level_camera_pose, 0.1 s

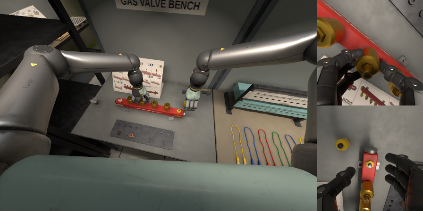R 187 572 382, -1 100 -1, -3 -1 -100, 56, tips 0 -37 145, 23 36 147, 0 36 147, -23 36 147. L -122 628 443, 1 100 1, -92 1 -39, 38, tips 0 24 144, 23 -21 145, 0 -31 147, -23 -19 145. Base. Head 2 57. Camera 750, 0 84 54, 100 0 0
R547643346499600499497499400056t500500500i500500500m500500500r500500500 L470657361501600501408501461038t500500500i500500500m500500500r500500500 B500500500 E500500

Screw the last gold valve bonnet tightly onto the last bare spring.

Rt500499500i500500499 L469657361500600500401500511023t500473488i500513496m500524494r500510496
